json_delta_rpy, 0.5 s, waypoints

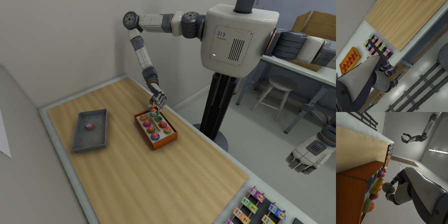R 440 -215 119, 90 15 -40, -11 99 12, 15, tips 15 26 125, 15 68 125, 7 45 65, -10 43 58, -22 41 52. L 391 399 138, -27 16 -95, -82 48 31, 18, tips 15 -30 124, 21 -63 126, 4 -63 125, -13 -64 122, -28 -66 109. Base. Camera 897 130 688, -61 -35 -71, -52 86 2

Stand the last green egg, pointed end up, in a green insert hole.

{"right": {"position": {"x": -8.3, "y": 17.9, "z": -37.7}, "rotation": {"roll": -6.5, "pitch": -1.7, "yaw": 6.6}, "grip": 0.00, "thumb": {"thumb_x": 0.2, "thumb_y": 8.5, "thumb_z": -2.3}, "index": {"index_x": 1.0, "index_y": -7.7, "index_z": -1.8}, "middle": {"middle_x": 0.0, "middle_y": -0.1, "middle_z": 0.5}, "ring": {"ring_x": -0.3, "ring_y": -0.7, "ring_z": 0.6}, "little": {"little_x": 0.5, "little_y": 0.0, "little_z": 0.4}}, "left": {"position": {"x": 0.1, "y": 0.0, "z": -0.1}, "thumb": {"thumb_x": 0.0, "thumb_y": -0.1, "thumb_z": 0.0}, "index": {"index_x": 0.0, "index_y": 0.1, "index_z": 0.0}, "middle": {"middle_x": 0.0, "middle_y": 0.5, "middle_z": -0.4}, "ring": {"ring_x": -0.1, "ring_y": 0.3, "ring_z": -0.3}, "little": {"little_x": 0.0, "little_y": -0.1, "little_z": 0.0}}, "base": {"forward": 0.1, "left": 0.2, "turn_left": 0.0}}
